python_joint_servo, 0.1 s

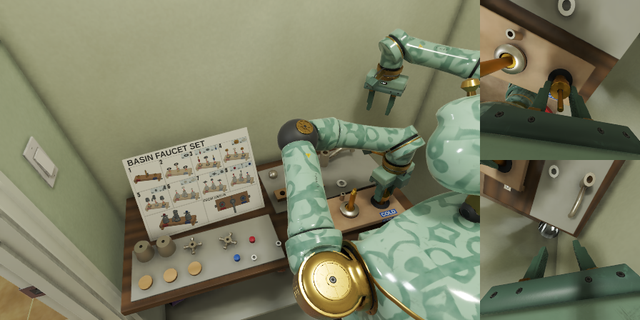R joints 120 26 -102 68 -111 116 -129, 595 -191 1080, 0 0 -100, 76 65 0, 49. L joints 115 -6 -104 98 -102 87 89, 361 -98 944, 0 0 -100, 24 -97 0, 35. Torso joints 281. Base. Camera -97 381 1675, 71 -9 -70, -23 -97 -10
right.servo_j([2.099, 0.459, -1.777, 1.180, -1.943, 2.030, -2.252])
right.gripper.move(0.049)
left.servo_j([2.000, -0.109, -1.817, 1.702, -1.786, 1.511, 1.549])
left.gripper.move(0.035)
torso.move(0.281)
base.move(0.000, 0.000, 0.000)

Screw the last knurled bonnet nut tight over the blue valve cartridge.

right.servo_j([2.099, 0.461, -1.777, 1.180, -1.943, 2.030, -2.253])
left.servo_j([2.020, -0.119, -1.834, 1.694, -1.751, 1.484, 1.061])
left.gripper.move(0.022)
